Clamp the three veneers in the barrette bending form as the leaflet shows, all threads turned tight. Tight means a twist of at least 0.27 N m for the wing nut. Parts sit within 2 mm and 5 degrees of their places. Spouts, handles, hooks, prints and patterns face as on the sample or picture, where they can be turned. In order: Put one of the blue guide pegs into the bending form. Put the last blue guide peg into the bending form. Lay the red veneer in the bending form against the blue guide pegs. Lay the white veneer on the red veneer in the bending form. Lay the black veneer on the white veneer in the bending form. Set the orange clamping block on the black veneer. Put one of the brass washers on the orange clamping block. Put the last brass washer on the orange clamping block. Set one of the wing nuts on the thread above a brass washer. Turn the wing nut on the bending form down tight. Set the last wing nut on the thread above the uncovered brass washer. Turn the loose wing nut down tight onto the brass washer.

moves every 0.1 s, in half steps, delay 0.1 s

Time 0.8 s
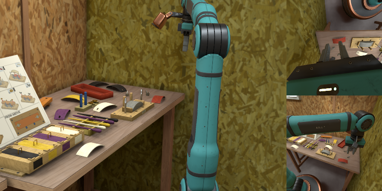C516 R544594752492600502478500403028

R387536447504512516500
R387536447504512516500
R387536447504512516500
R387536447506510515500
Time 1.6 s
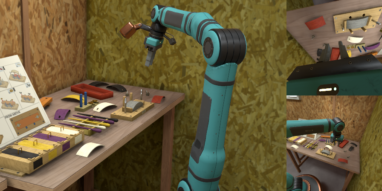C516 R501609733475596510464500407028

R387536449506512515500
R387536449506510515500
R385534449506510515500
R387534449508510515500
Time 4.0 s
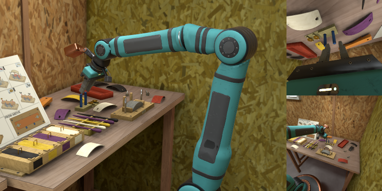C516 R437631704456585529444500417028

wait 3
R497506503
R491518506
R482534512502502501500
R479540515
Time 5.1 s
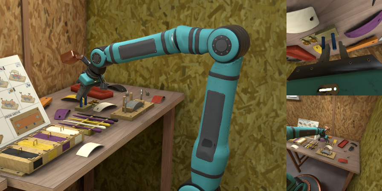C516 R433640708456584530444500417028

hold
R502498500500500500472
hold
hold
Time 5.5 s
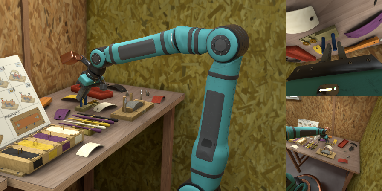C516 R433640708456585530444500417011

hold
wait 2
R501488498
R501474498
R503452497
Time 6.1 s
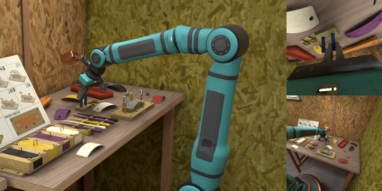C516 R433637708456584530444500417011

R508434498500502500500
R516412496
R527402493500504500500
R557414488500508500500
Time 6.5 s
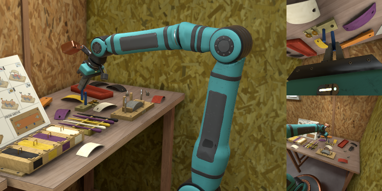C516 R435624707456585531443500418011

R587440483500512500500
R610468478500514500500
R618486476500514500500
R620498476500514500500
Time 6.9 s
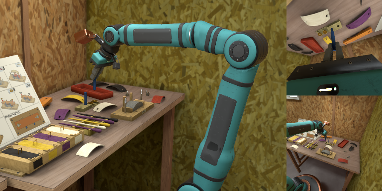C516 R453616704459584534436500423011

R620500477500512498500
R620500477500512498500
R620500477500514498500
R618506478500514498500
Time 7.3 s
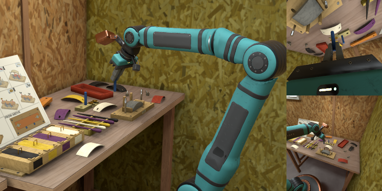C516 R475617700461585537430499428011

R612514479501514498500
R587536483500512498500
R557552488
R526552496500504500500
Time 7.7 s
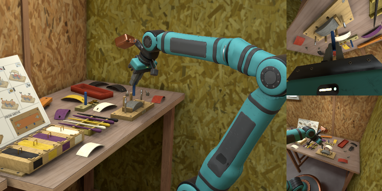C516 R493624696465585540425500434011

R510538500
R502518501
hold
hold
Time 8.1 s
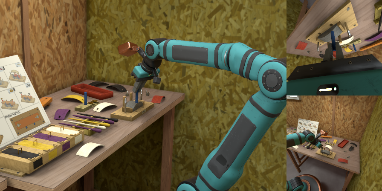C516 R493627697465585540424500434011

hold
hold
hold
R500500502
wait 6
R500510502
R500522502
R500536500502500500500
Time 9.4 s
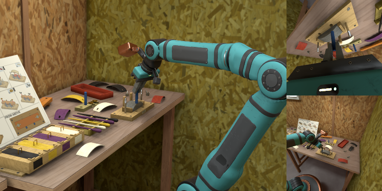C516 R493630697465585540424500434011

R502544500
R502542500
R502534501
R500528502
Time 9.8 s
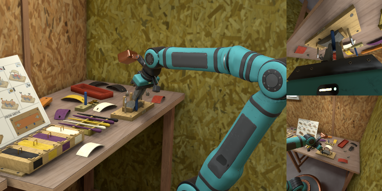C516 R493637697465584541424500434011

R500526500
R502528500
R502528500
R500524500
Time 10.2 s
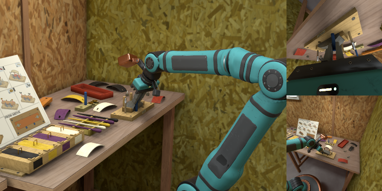C516 R493640697464583542424500434011

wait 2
R500510502
R500506502
R500502502
R500500500
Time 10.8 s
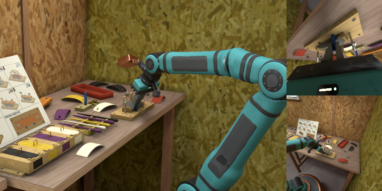C516 R493640697465584542424501434011

hold
R502498500
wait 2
R500500500500500500517
hold
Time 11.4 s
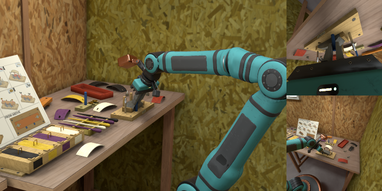C516 R493640697465584541424501434014

hold
hold
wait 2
R504488499
R505474497
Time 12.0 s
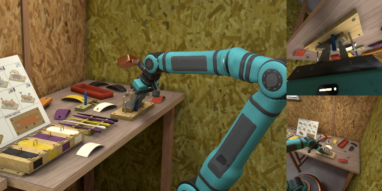C516 R493639697465584541424501434028

R504450493
R497434495500498500500
R465434508500494500500
R428450525500492500500
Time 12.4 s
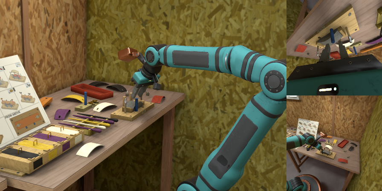C516 R490628696464584541426501433028

R398474539498490500500
R387490542498488500500
R382498541498488500500
R382500541500488500500
